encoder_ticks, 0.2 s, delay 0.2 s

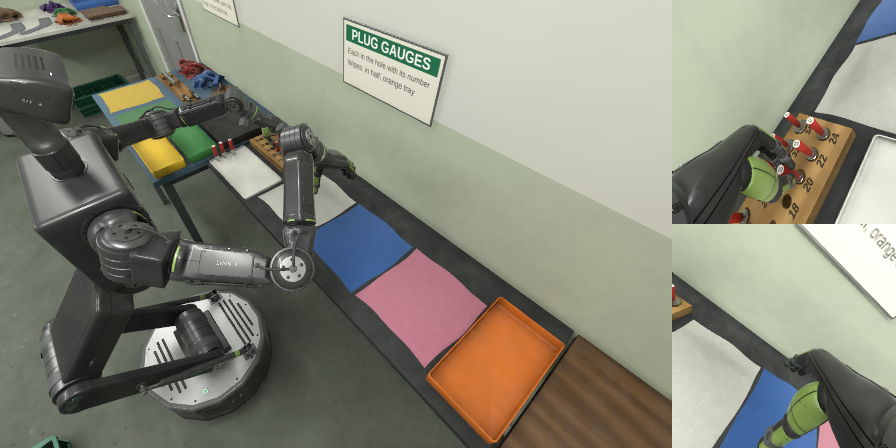R joints 70 40 -46 102 -129 97 -138, 555 -213 178, 0 0 -100, 100 0 0, 96, tips 15 -12 123, 21 106 124, 4 106 125, -13 107 122, -28 104 102. L joints 63 40 -54 87 58 -67 11, 608 191 72, 6 2 -100, -89 46 -5, 4, tips 16 -36 124, 24 -52 124, 6 -58 126, -10 -43 56, -22 -42 51. Torso joints 338. Base. Camera 123 -766 794, 41 51 -75, 77 -64 -1
2840,2507,1526,3208,575,3148,482,96,15,-12,123,21,106,124,4,106,125,-13,107,122,-28,104,102,2766,2499,1433,3042,2709,1285,2170,4,16,-36,124,24,-52,124,6,-58,126,-10,-43,56,-22,-42,51,338,0,0,2048

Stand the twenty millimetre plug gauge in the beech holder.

2840,2507,1526,3207,575,3148,481,96,15,-12,123,21,106,124,4,106,125,-13,107,122,-28,104,102,2762,2498,1432,3039,2707,1290,2168,0,14,-51,118,23,-49,123,6,-44,120,-10,-43,56,-21,-41,52,338,0,0,2048
